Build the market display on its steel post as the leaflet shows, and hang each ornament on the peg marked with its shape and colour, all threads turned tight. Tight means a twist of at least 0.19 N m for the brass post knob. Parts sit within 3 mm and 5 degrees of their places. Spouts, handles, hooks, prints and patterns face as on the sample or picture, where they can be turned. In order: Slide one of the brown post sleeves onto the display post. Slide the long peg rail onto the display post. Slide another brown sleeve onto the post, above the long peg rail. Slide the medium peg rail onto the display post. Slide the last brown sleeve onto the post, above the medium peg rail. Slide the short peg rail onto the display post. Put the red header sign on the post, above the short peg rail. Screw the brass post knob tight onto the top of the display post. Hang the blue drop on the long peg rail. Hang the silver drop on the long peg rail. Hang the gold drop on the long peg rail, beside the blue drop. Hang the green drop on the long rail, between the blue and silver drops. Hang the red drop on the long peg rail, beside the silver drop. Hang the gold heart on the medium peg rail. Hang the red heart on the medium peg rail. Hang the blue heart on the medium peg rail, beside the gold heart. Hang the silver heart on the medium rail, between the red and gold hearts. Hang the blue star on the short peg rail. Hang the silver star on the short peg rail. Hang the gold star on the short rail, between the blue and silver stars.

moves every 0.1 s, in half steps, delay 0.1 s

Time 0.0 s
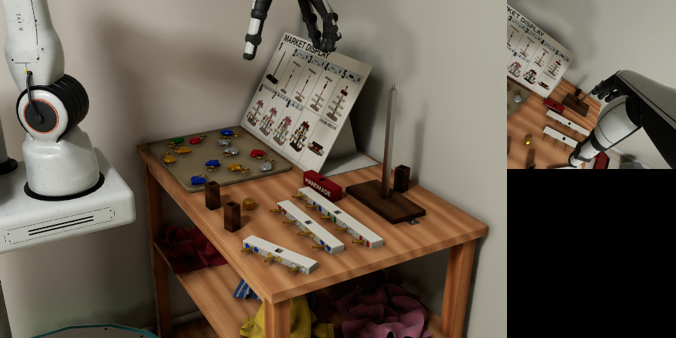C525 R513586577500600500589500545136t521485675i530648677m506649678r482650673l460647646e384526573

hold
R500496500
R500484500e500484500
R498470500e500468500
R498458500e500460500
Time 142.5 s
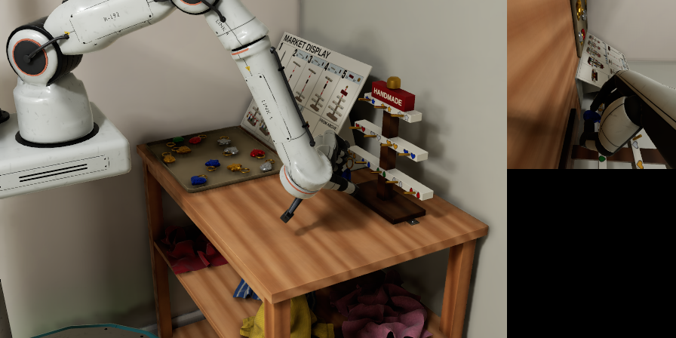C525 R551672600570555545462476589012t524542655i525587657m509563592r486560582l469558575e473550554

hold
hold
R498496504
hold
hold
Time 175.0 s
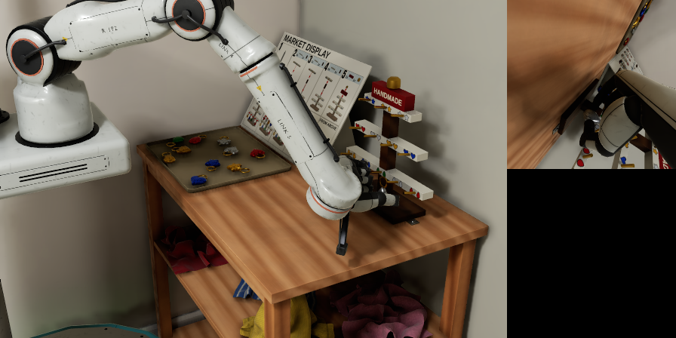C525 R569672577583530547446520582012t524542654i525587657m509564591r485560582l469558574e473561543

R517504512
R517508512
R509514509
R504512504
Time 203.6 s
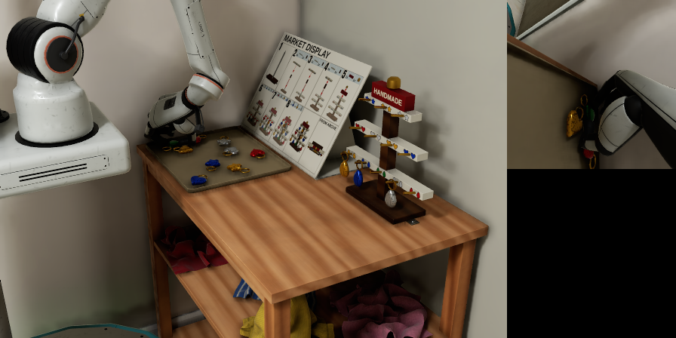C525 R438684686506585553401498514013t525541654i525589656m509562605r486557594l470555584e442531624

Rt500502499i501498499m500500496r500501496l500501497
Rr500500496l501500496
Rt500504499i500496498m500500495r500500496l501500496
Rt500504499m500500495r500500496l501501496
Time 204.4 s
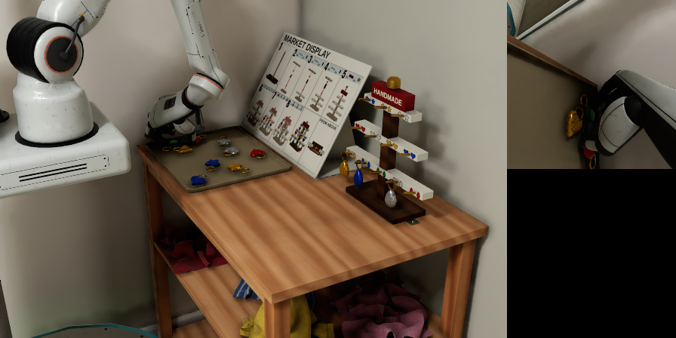C525 R438684686506585553401498515012t524542654i525587656m509562596r486557586l470557577e441531624

R521462492506512504500m500501497r499501497
R541454485509518509500
R560456479513526515500t500504499m500501498r499502498l500501499
R573464472512534519500
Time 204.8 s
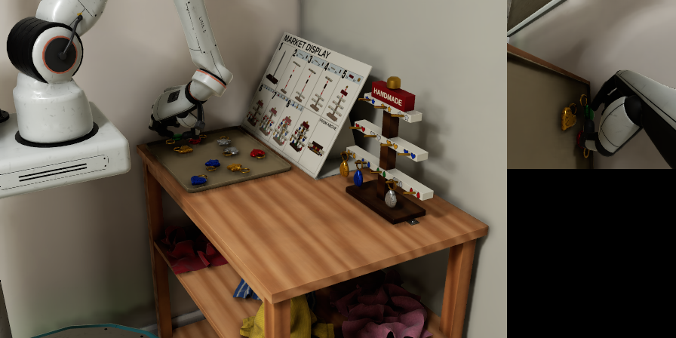C525 R443676685508583555403494523012t525542654i525587657m509563593r486558583l469558575e442527619

R577474464512540521500
R576480460510542521500
R570486460508544521500
R566488457508546523500
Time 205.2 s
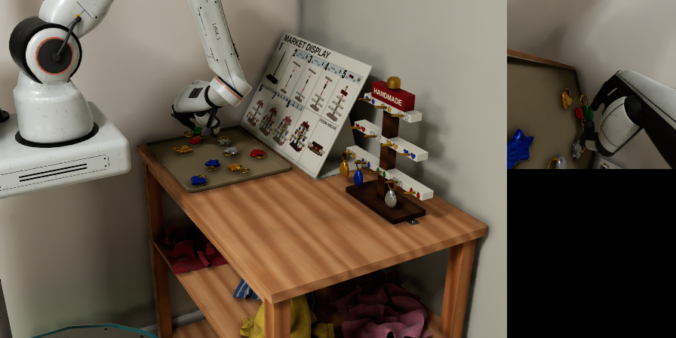C525 R462669678512579560418474551012t524542655i525587657m509563591r485559582l469559574e453528606

R562490455508546523500
R560492455506544523500
R558494457506546523500
R556494457506546521500
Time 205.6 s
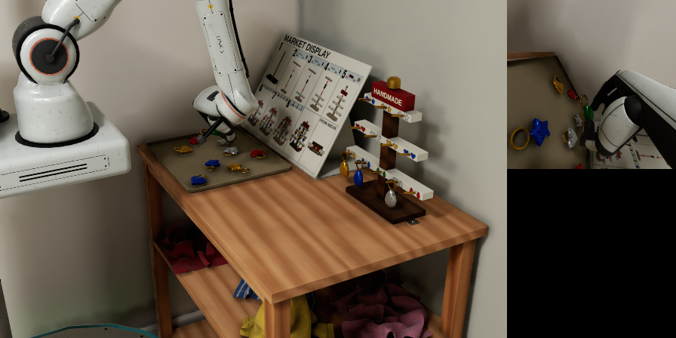C525 R476667668518579558446458573012t524542655i525587657m509563591r485559582l469559574e458530596

R552496454506546521500
R552496454506546523500
R550498454506546523500
R548498454506546521500
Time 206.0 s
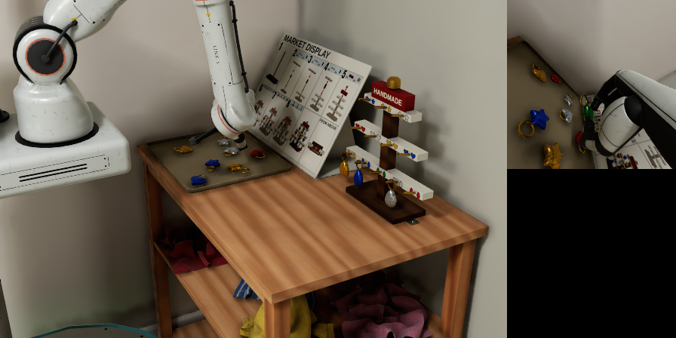C525 R488667659523580555482448584012t524542655i525587657m509563591r485559582l469559574e461531589

R548498452506546521500
R548498452508546521500
R548498450508548519500
R546500450508548519500
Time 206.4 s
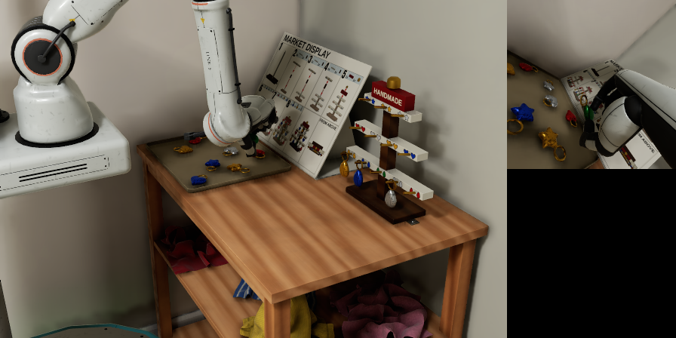C525 R500667648528582551521443580012t524542655i525587657m509563591r485559582l469559574e462531584

R546500450510546519500
R547502448510546519500
R547502448511548517500
R544500450511546517500
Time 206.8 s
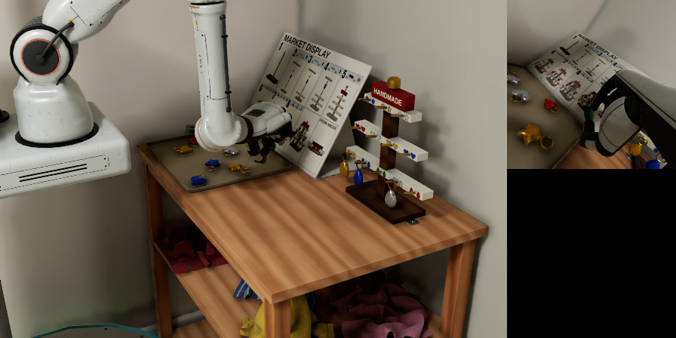C525 R509667638532582547551443565012t524542655i525587657m509563591r485559582l469559574e463531581

R545500448513546515500
R547502448513548513500
R545504448515548513500
R543502447515546511500
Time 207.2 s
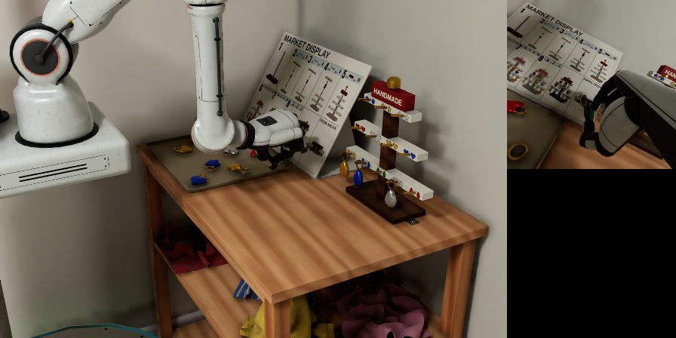C525 R520668626537582543576446536012t524542655i525587657m509563591r485559582l469559574e463531580

R545502446515548511500
R545504446517548510500
R543504447519548508500
R543506447520548506500
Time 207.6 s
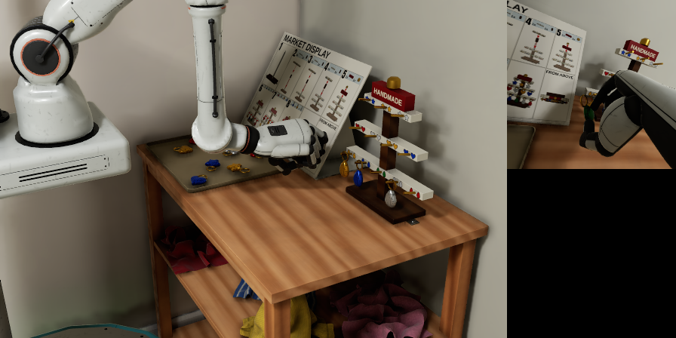C525 R530668614544580540588452500012t524542655i525587657m509563591r485559582l469559574e464532582

R542506449520548504500
R540506449520546502500
R540506451522548500500
R540508451524548498500
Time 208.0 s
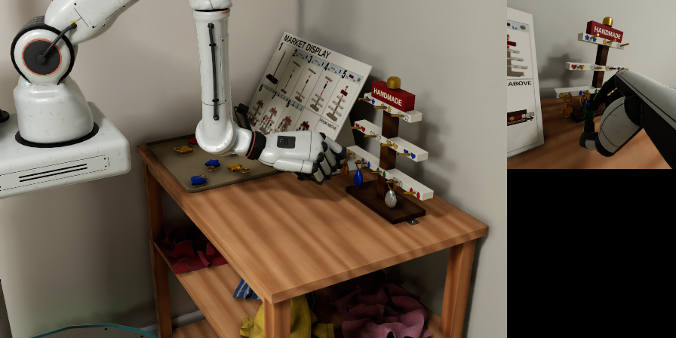C525 R542670600556575535581459458012t524542655i525587657m509563591r485559582l469559574e466536586

R540508457522546496500
R542510459525546494500
R541510465523542492500
R538510475521534492500
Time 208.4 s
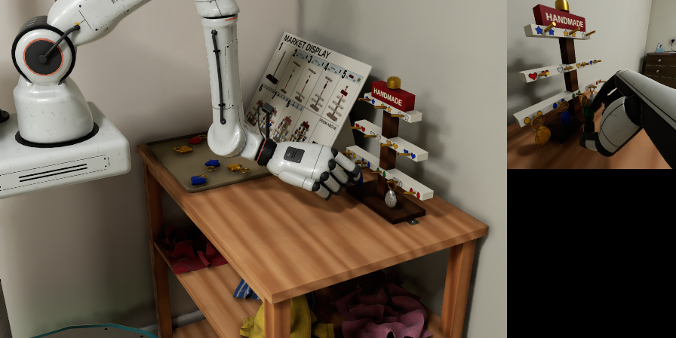C525 R551671591568568529563467429012t524542655i525587657m509563591r485559582l469559574e468540589

R533508485517526491500
R527506494511518493500
R518504502504510494500
hold
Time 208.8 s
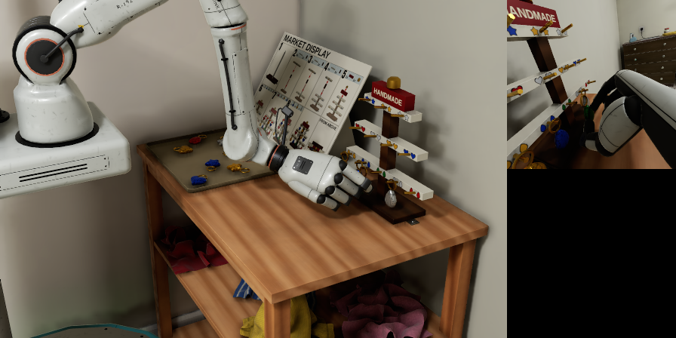C525 R559673586577560522545475414012t524542655i525587657m509563591r485559582l469559574e471547593

R500500500500502500500
hold
hold
hold
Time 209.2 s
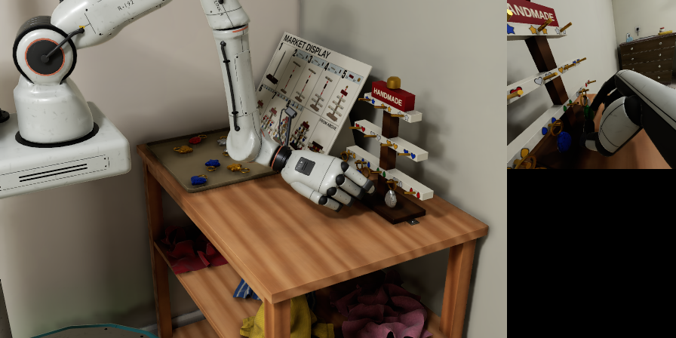C525 R560674586577560521543475414012t524542655i525587657m509563591r485559582l469559574e471547593

hold
R498498502
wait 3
R506502504500498502500
R513504511502498504500
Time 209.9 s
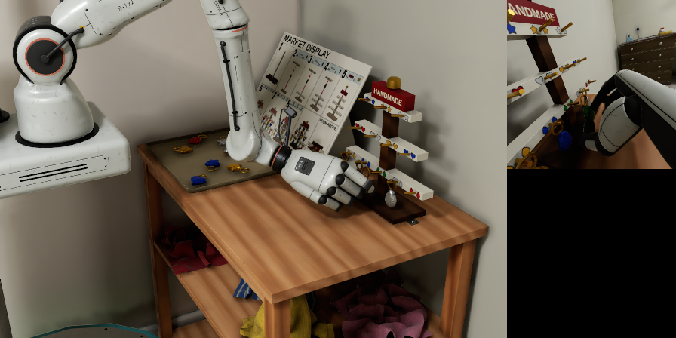C525 R560674587577560522544475414012t524542655i525587657m509563591r485559582l469559574e471547593

R519506512
R519506510
R515512507
R510512505
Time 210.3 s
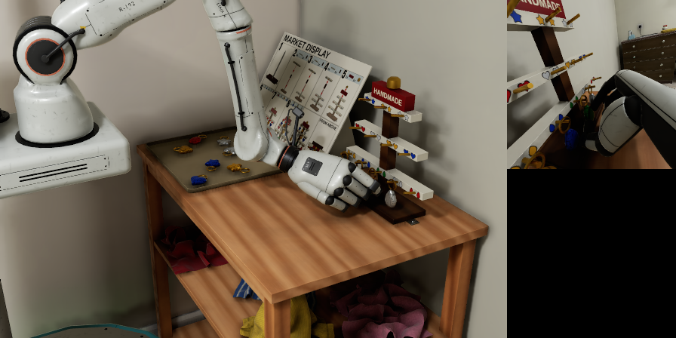C525 R564676589576561523545476414012t524542655i525587657m509563591r485559582l469559574e472550594

R502510502
hold
hold
Rt501503499i500497499
Rt500501500i500499500
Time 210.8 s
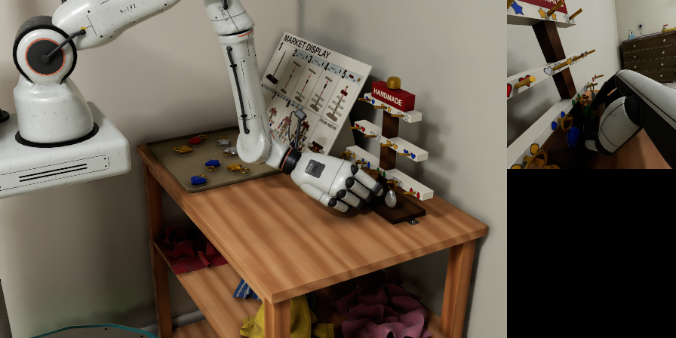C525 R565677590576561523545476414012t525542655i525587657m509563591r485559582l469559574e472551594

Rt500499500i500501500
Rt499499500
Rt499498500i500502500
Rt499497500i499503500
